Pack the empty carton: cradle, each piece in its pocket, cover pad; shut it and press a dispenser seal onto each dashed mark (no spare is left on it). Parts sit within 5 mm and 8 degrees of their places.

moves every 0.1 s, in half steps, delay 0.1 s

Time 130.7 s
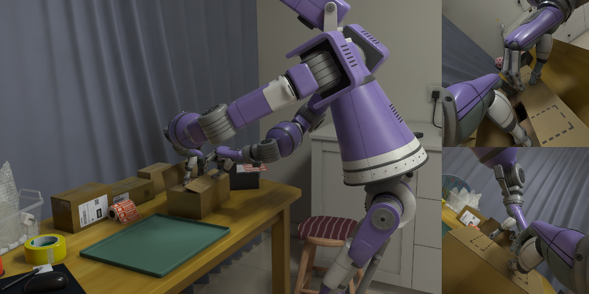C513 R485630728438576519427436522015t515532624i524562626m507562625r490540566e580591771 L470634728491599507455502411096t515512623i524395624m506393625r490460566e494569642

R498520501m500499500
R500520500t499498501
Rt499494502
Rt499490503 Lm500501501
Rt499488503
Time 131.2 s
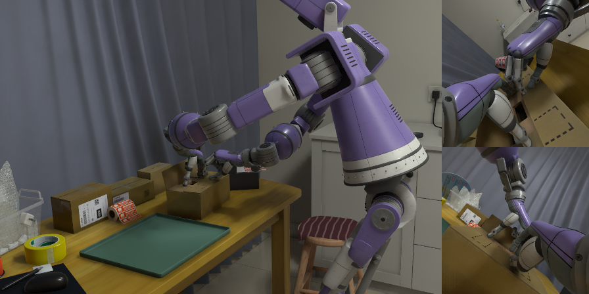C513 R485633728438576518427435522007t515540622i524562626m506562625r490540566e579591770 L470634728491599507455502411096t515512623i524395624m506394625r490460566e494569642

Rt499486504 Lt502497501
Rt499484504 L497486499501496502500e492486490
Rt499483504 L492444501505490502500
Rt499482504 L483410506512486504500t501500500
Rt499481504 L477408508512482504500t499502499m500500499
Rt499479503 L466428512510476503500
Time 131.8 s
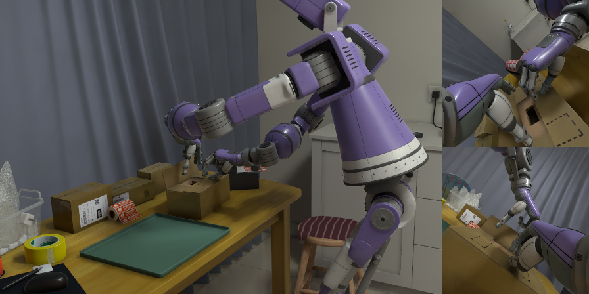C513 R485632728438576518427435522009t515538623i524562626m506562625r490540566e579591770 L467618729487598512464507407096t517511624i524395624m506394626r490460566e491562635

Rt499478503 L451462519510470503500
Rt499478503 L443488524507466502500t499501500m500499500e494488515
R502514499t498477503 L437496526507464502500
Rt498476503 L436500524507464502500
Rt498475503 L440506523505466502500
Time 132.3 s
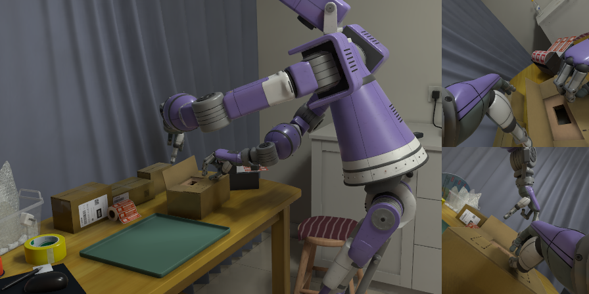C513 R484632728437576519428435522011t515536623i524562626m506562625r490540566e579591770 L452613735481597514495513401096t515512623i524395624m506393625r490460566e489560639

Rt498474504 L453522516505466502500
Rt499474504 L470546506502464499500
Rt499473503 L494548489500466494500
Rt499472503 L520526478503468490500
Rt499471503 L536508471506476487500
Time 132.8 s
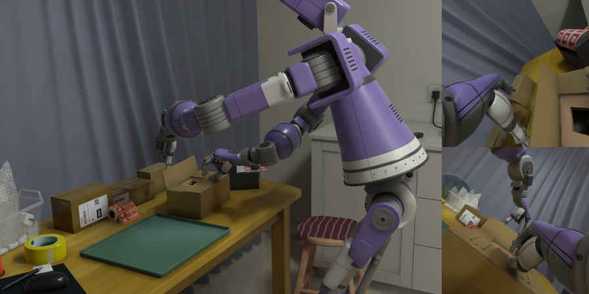C513 R484631728437576519428435522012t515535624i524562626m506562625r490540566e579591770 L447621735480598510527515405096t515512623i524395624m506393625r490460566e491563640

L542506469507484483500e505506452
Rt498470502 L543512471506492481500
L542520475505498484500
Rt499470502 L539532478504500488500t502502500
L534536482
